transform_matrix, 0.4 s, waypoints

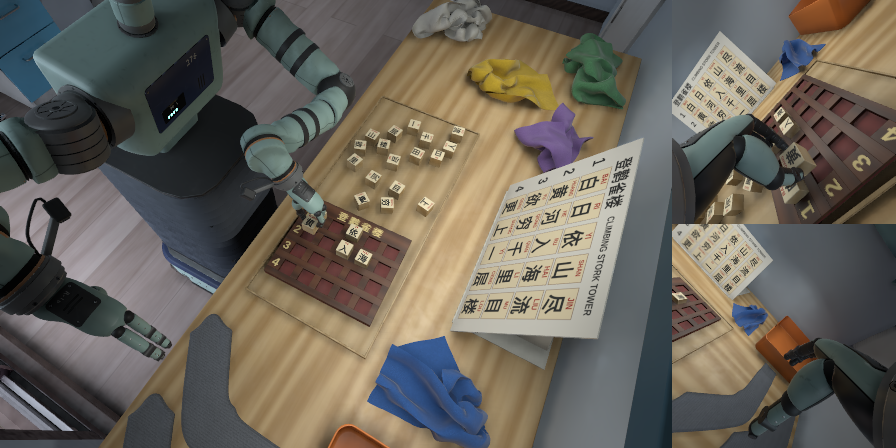R 418 -425 1084, 0 0 -100, 100 -1 0, 81, tips 13 -10 103, 18 89 104, 3 90 105. L 458 -67 838, 0 1 -100, -100 -1 0, 15, tips 13 -20 105, 14 -56 105, 6 -38 53. Base. Camera 710 -408 1580, -24 42 -87, 88 48 -1
right matrix: 0.008 1.000 0.001 0.418 1.000 -0.008 -0.001 -0.425 -0.001 0.001 -1.000 1.084; gripper: 0.081; thumb: 0.013 -0.010 0.103; index: 0.018 0.089 0.104; middle: 0.003 0.090 0.105
left matrix: 0.006 -1.000 0.002 0.458 -1.000 -0.006 0.007 -0.067 -0.007 -0.002 -1.000 0.838; gripper: 0.015; thumb: 0.013 -0.020 0.105; index: 0.014 -0.056 0.105; middle: 0.006 -0.038 0.053
base: 0.000 0.000 0.000

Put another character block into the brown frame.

right matrix: 0.008 1.000 0.001 0.419 1.000 -0.008 -0.002 -0.424 -0.002 0.001 -1.000 1.084
left matrix: 0.005 -1.000 -0.001 0.452 -1.000 -0.005 0.005 -0.075 -0.005 0.001 -1.000 0.820; gripper: 0.000; thumb: 0.014 -0.036 0.100; index: 0.015 -0.041 0.101
